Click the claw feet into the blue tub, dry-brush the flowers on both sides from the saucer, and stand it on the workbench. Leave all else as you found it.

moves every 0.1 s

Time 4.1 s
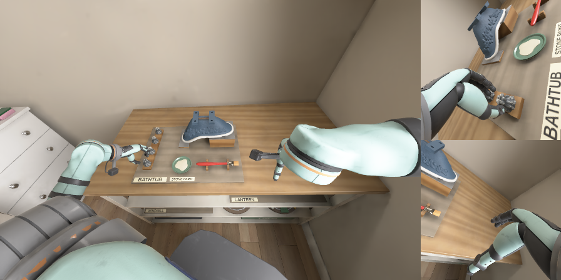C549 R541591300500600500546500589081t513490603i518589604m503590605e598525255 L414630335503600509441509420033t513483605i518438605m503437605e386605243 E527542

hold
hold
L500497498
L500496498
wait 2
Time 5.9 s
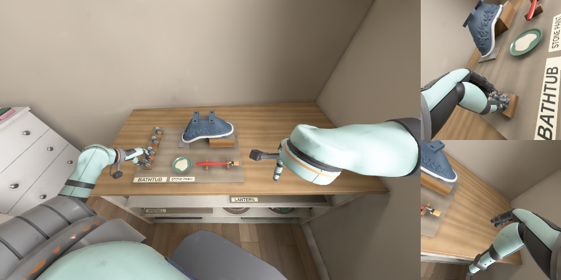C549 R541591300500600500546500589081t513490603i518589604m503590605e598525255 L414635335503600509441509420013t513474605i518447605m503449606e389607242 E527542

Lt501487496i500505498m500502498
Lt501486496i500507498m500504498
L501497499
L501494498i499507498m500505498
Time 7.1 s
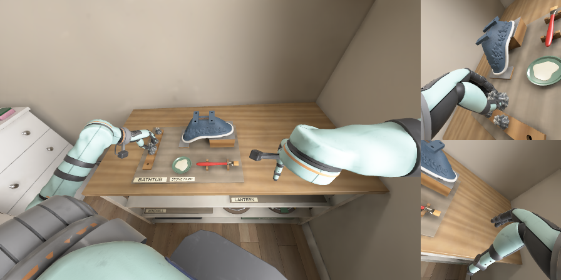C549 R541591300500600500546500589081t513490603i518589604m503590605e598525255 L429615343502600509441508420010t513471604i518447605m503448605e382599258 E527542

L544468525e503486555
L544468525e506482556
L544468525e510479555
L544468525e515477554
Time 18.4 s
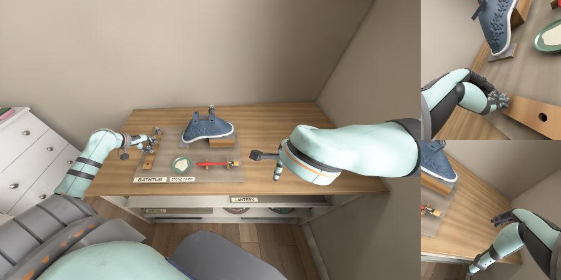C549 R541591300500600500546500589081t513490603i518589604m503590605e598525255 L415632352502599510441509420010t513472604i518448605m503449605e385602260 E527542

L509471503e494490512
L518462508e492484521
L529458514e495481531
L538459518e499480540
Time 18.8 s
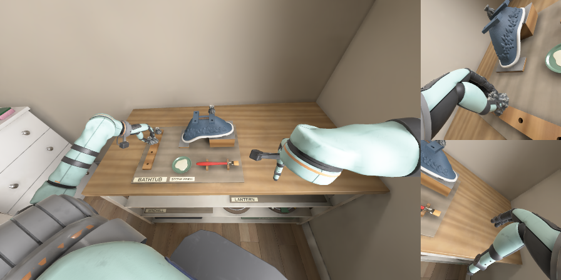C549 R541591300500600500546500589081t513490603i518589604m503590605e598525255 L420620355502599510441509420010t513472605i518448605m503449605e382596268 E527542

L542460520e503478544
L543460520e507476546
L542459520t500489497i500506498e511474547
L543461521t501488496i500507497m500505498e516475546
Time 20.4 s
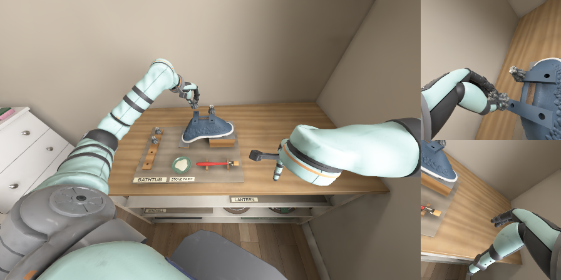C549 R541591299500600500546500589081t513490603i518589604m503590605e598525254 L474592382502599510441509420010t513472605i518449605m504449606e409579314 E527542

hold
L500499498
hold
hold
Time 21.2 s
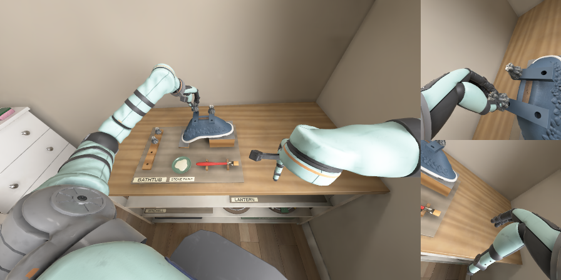C549 R541591299500600500546500589081t513490603i518589604m503590605e598525254 L474596382503599510441509420010t513472605i518449605m503449605e408581313 E527542

L501506499499500500500
L500504498
L500503498
hold
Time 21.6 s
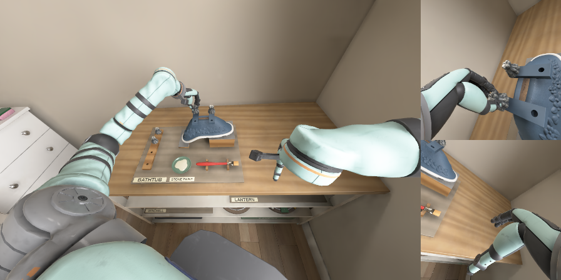C549 R541591299500600500546500589081t513490603i518589604m503590605e598524254 L474598382503600509441509420010t513472605i518449605m503449605e408583313 E527542

hold
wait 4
L501497498
hold
hold
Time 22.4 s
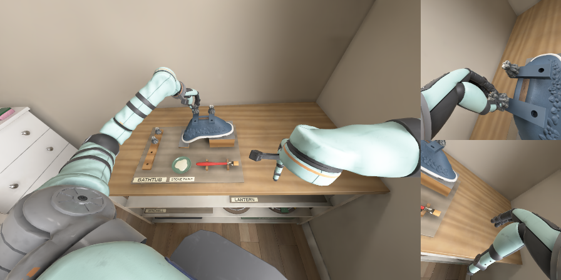C549 R541591299500600500546500589081t513490603i518589604m503590605e598524254 L474598381503600509441509420010t513472605i518449605m503449605e408583313 E527542

hold
L500499499t500489497i499506498
L500502499t500489496i499507497
L500504498m501505498
L500504498
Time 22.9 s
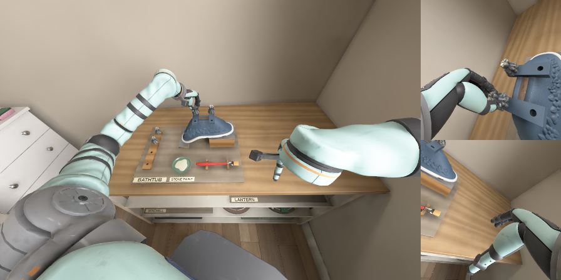C549 R541591299500600500546500589081t513490603i518589604m503590605e598524254 L474600382503600509441509420010t513471604i518449605m503449605e408583312 E527542

L500503498
L500505498t500488496i499508497
L500507498t500487496i499510497m500507497
L500509499t501486495m500508497
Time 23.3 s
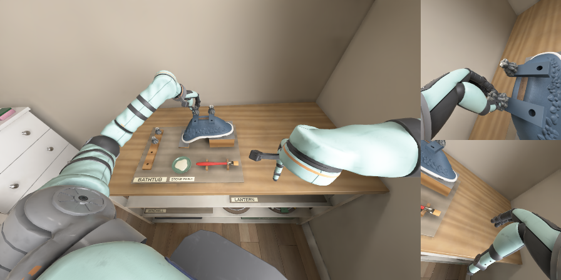C549 R541591300500600500546500589081t513490603i518589604m503590605e598525255 L474600382503599510441509420010t512470604i517448605m503448605e408584313 E527542

L500511499
L500513499t502485495m501507498
L500515499
L499515500499500501500
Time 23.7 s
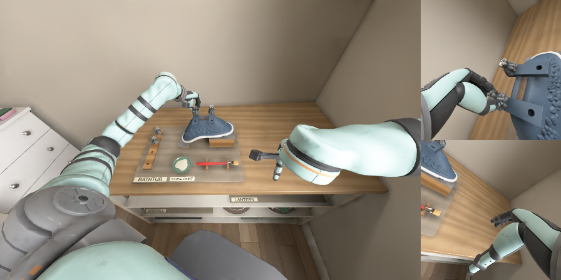C548 R541591300500600500546500589081t513490603i518589604m503590605e598525256 L474601383503599510441510420009t511470604i517448605m503447605e409585313 E527542

L500499500499500500500
hold
hold
hold
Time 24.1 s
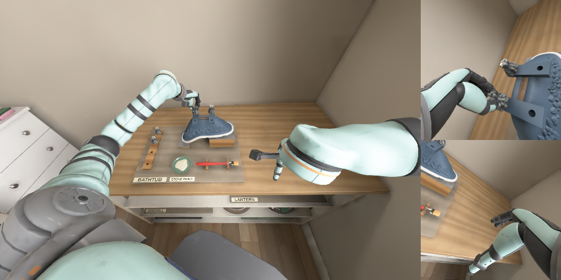C549 R541591300500600500546500589081t513490603i518589604m503590605e598525254 L474600382503599510442510419009t512470604i517449605m503448606e408584312 E527542

hold
hold
L500498499
hold
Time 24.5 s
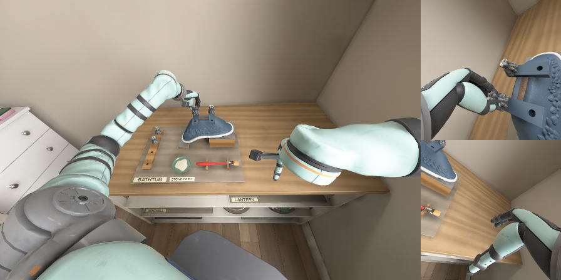C549 R541591299500600500546500589081t513490603i518589604m503590605e598525254 L474600382503600509441509419009t512470604i517448605m503448606e408584312 E527542

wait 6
Lt502488496i500507498m500505498
Lt501496499i500503499m500502499
Lt500501500i500499500m500499500
Lt500501500m500498500
Lt500502500i500498500m500498500
Lt500502500i500498500m500497500
Lt500506500i500494500m500495500
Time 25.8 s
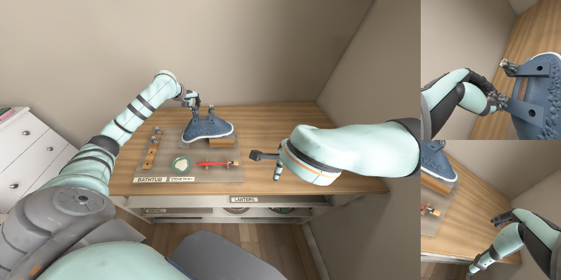C549 R541591299500600500546500589081t513490603i518589604m503590605e598524254 L474600382503600509442509419016t512473604i518445606m503444606e408584312 E527542

Lt501512500i500490500m500491499
Li500492500
hold
Li500499500
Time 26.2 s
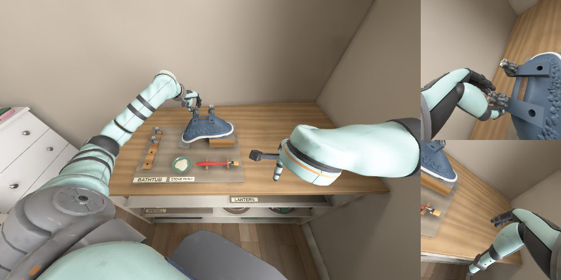C549 R541591299500600500546500589081t513490603i518589604m503590605e598524254 L474600382503600509442510419035t513484604i518437606m503436605e408584312 E527542

hold
L501497498
L500493498500500501500
L498488498m500501500
L492483497
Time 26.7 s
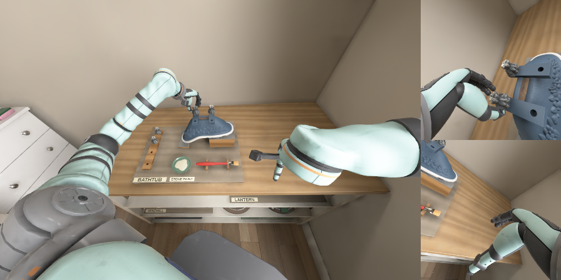C549 R541591299500600500546500589081t513490603i518589604m503590605e598524254 L474598381502600509442509419035t513485604i518437606m503436605e408582312 E527542

L484480495
L468486491
L454495488
L447503487e467500471
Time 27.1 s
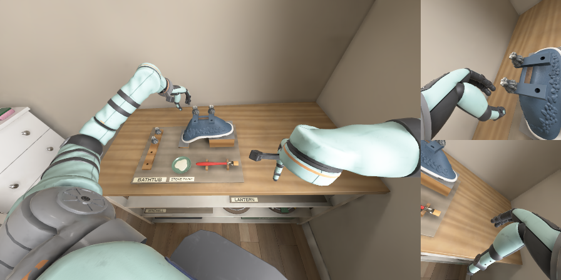C549 R541591299500600500546500589081t513490603i518589604m503590605e598524254 L460593378502600510441509419035t513485604i518437606m503437605e397578307 E527542

L447510487e472506469
L450520488e477511468
L453528488e482516468
L454533488e487520468
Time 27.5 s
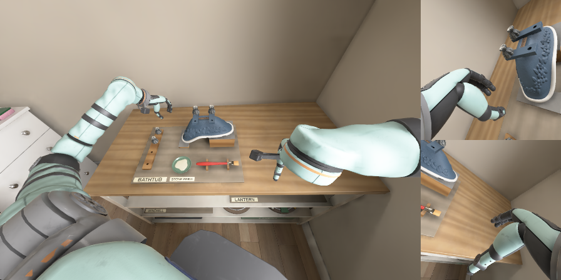C549 R541591299500600500546500589081t513490603i518589604m503590605e598525254 L438602374503599510441509420035t513485604i518437606m503437605e386582292 E527542

L455535489e492520470
L457535489e495519472
L461536489e498519476
L472535492e503518483
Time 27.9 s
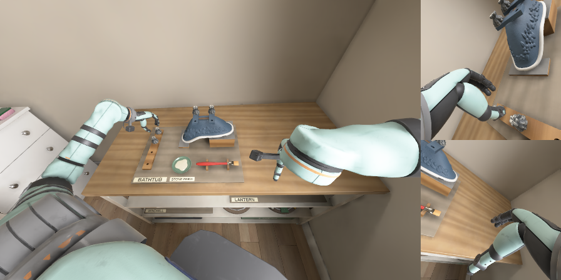C549 R541591299500600500546500589081t513490603i518589604m503590605e598525254 L420618370503600510441509420035t513485604i518437606m503437605e384591280 E527542

R501499499 L484532495e506516490
L493525497e507513495
L499516499
L501506499
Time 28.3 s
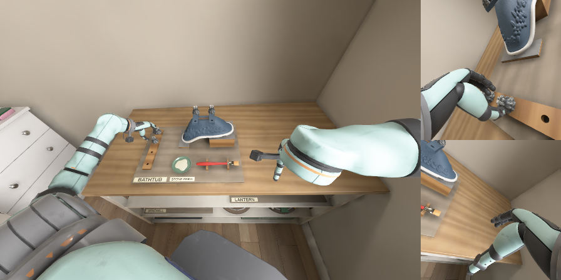C549 R541591300500600500546500589081t513490603i518589604m503590605e598525254 L415630369503600509441509420035t513485604i518437606m503437605e386597276 E527542

hold
hold
hold
L500504500t500495500i500506500m500505500
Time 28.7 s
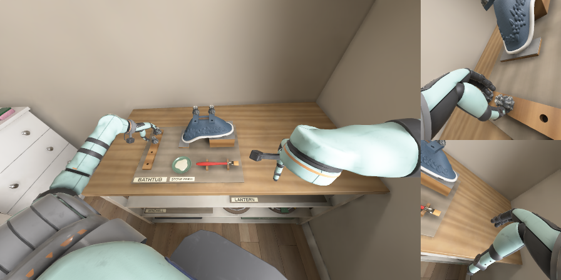C549 R541591300500600500546500589081t513490603i518589604m503590605e598525254 L415630369502600509441509419035t513485604i518437606m503437605e386597276 E527542

L501510500
L501510500i500506500m500505500
L500508499t500496500i500506500m500505500
Li500506500m500505500
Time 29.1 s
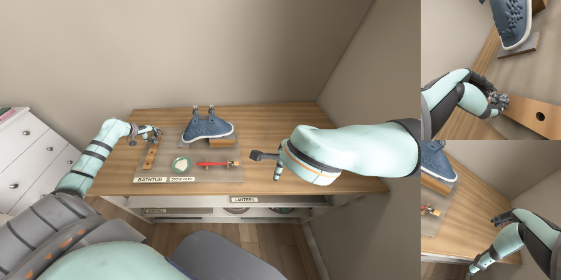C549 R541591300500600500546500589081t513490603i518589604m503590605e598525254 L415635369502600509441509419024t513480604i518444606m503443605e388599276 E527542

Lt500497500i500507499m500505500
L500498499t500496500i500507499m500505500
Lt500496500i500506500m500505500
Lt500496500i500499500m500505500
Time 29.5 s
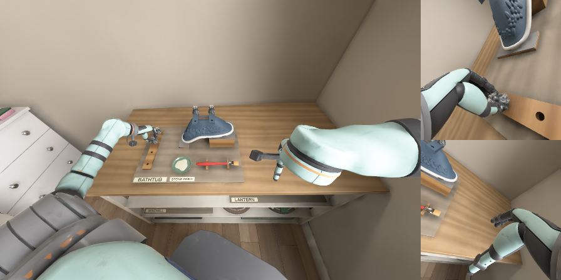C549 R541591300500600500546500589081t513490603i518589604m503590605e598525254 L415635369502600509441509419013t513476604i518450606m503449605e388600276 E527542

Lt500498500i500499500m500505500
Lt500498499i500504499m500501499
Lt500493498i499508498m500502498
Lt500492498
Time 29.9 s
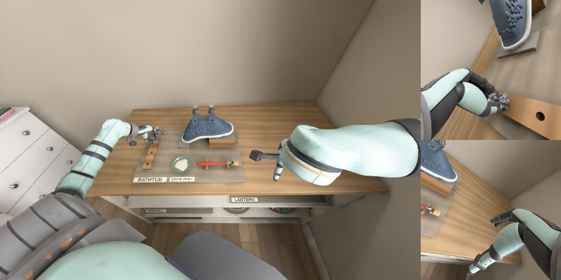C549 R541591300500600500546500589081t513490603i518589604m503590605e598525254 L415635369502600509441509419011t513475604i518452605m503450605e388600276 E527542

Lt500491498m501503499
L500494499i500506498
L500490499m501504499
L501485498t501492498m500504498
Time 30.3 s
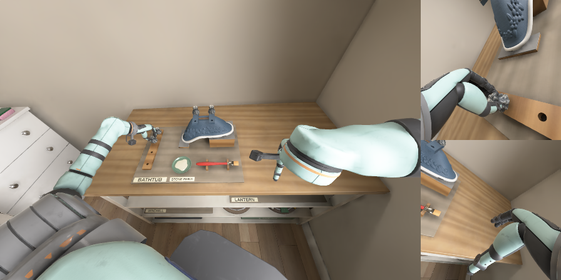C549 R541591299500600500546500589081t513490603i518589604m503590605e598525254 L415634369502600509441509419010t513474604i518452605m504450606e387599276 E527542

L502481498
L509472498i499506498m500504498
L519464499
L533462498t501491497e498487515
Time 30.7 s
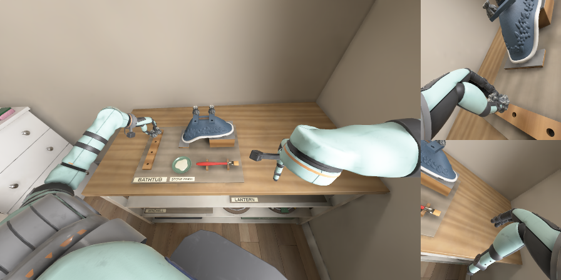C549 R541591300500600500546500589081t513490603i518589604m503590605e598525254 L421621369502600509441509419010t513474604i518452605m504451605e384593278 E527542

L543464498t501490497i500507497m500504498
L548465498t501489497i500508497m500505498
L549464498
L549464497i499507498
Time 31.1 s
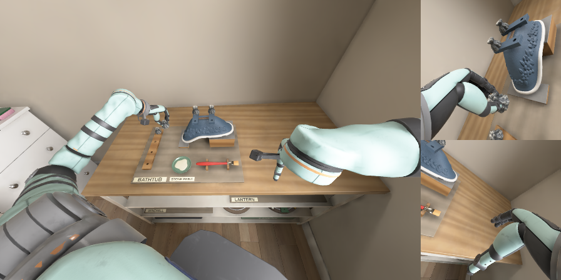C549 R541591299500600500546500589081t513490603i518589604m503590605e598525254 L439607369502600509442509419009t513474604i518453605m503451605e385586288 E527542

L550465497e514483532
L550467497e519485534
L551470497e523485534
L553479498e529491534
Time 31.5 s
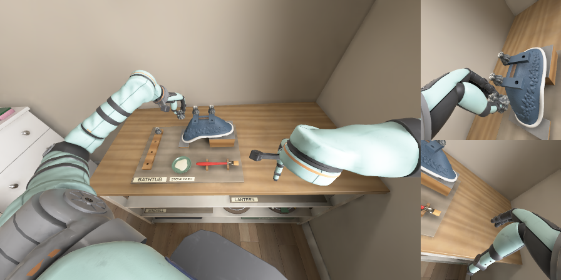C549 R541591299500600500546500589081t513490603i518589604m503590605e598525254 L464593368502600509442509419009t513474604i518453605m503451605e393579302 E527542

L556488498e535499532
L558495497e541505530
L556498497e543507526
L544499497
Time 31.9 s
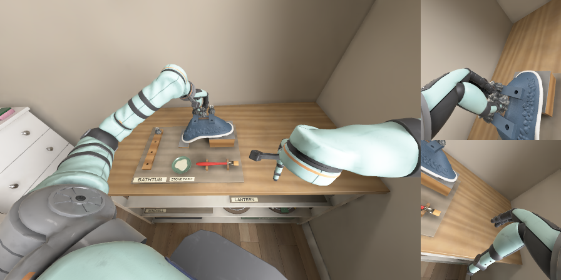C549 R541591299500600500546500589081t513490603i518589604m503590605e598525254 L487592367502600509442508419009t513474604i518453605m503451605e409579315 E527542

L529499498
L514499498
hold
L501498498
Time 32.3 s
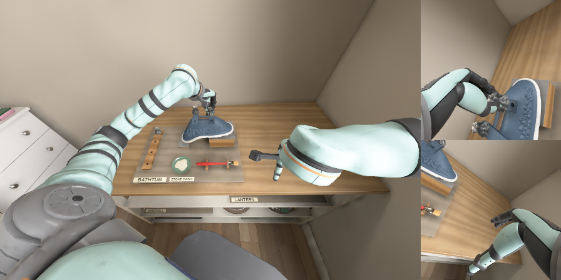C549 R541591299500600500546500589081t513490603i518589604m503590605e598524254 L493592367502600509442509419009t513474604i518453605m503451605e415579318 E527542

hold
hold
hold
L503507498
L504515498500501500500
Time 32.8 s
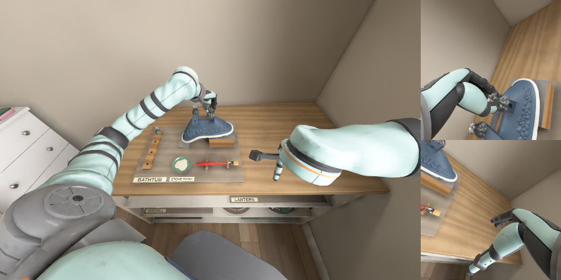C549 R541591299500600500546500589081t513490603i518589604m503590605e598525254 L494594367502600509441509420009t513474604i518453605m503451605e415580318 E527542

L503512499
L501506499
L500504498
L500503498
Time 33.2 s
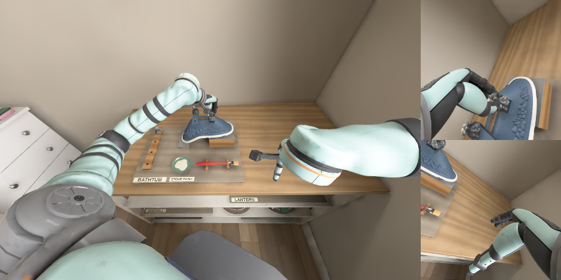C549 R541591299500600500546500589081t513490603i518589604m503590605e598525254 L494598367502600509441509420009t513474604i518453605m503451605e415583316 E527542

hold
hold
hold
L501500498t502486495i499509496m501506497
L501502498t502485495
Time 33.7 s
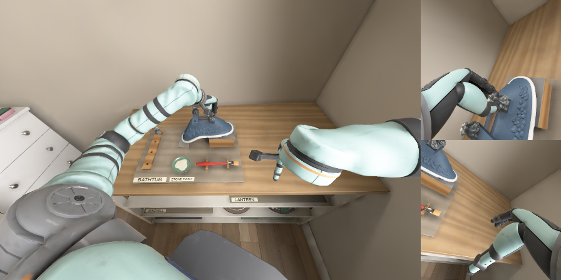C549 R541591299500600500546500589081t513490603i518589604m503590605e598525254 L494599367502600509441509420009t513474604i518453605m503451605e415584316 E527542

L500503499
L500504499
L501504498
L501506498
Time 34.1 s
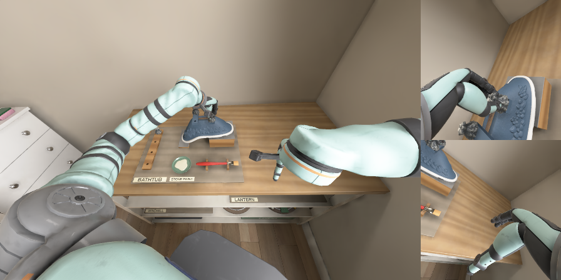C549 R541591299500600500546500589081t513490603i518589604m503590605e598525254 L494600367502600510441509420008t513473604i518453605m504450605e415584316 E527542

L500508498
L500510499
L500512499t502487496i499511496m500507498
L500514499
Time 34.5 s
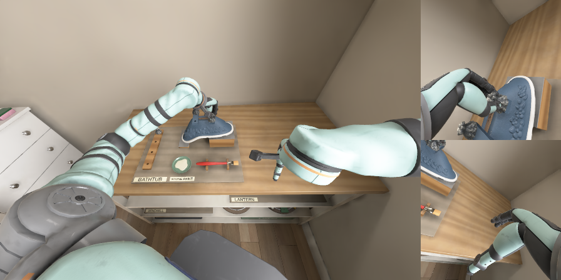C548 R541591300500600500546500589081t513490603i518589604m503590605e598525255 L494601368503599510441510420009t512472603i518453605m504449605e416585317 E527542

L500516500
L500500501500500500500
L500500501499500500500
R500499501 L500501500
